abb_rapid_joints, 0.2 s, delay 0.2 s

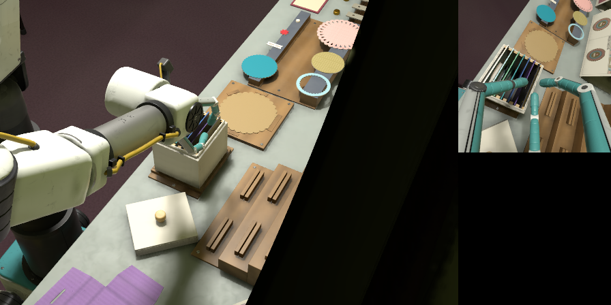R joints 98 29 -118 115 -97 27 -87, 387 134 157, 7 62 -78, 99 -10 0, 23, tips 0 -21 200, 14 9 200, -14 8 200. Torso joints 419. Base. Camera 742 -569 978, -26 61 -75, 91 41 1
MoveAbsJ [98.0,29.2,-117.7,115.1,-97.0,27.2,-87.0], vmax, fine, tool0;
g_MoveTo 22.9;
Set_thumb [0.0,-20.5,200.1];
Set_index [14.2,8.6,199.6];
Set_middle [-14.3,8.2,199.9];
Set_torso [419.0];
Set_base [0.0,0.0,0.0];

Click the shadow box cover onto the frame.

MoveAbsJ [105.2,30.5,-119.6,120.8,-97.7,39.1,-67.1], vmax, fine, tool0;
g_MoveTo 36.5;
Set_thumb [0.0,-24.2,200.1];
Set_index [21.0,12.5,199.6];
Set_middle [-21.5,12.0,199.9];
Set_torso [422.0];
Set_base [-0.1,0.1,0.0];
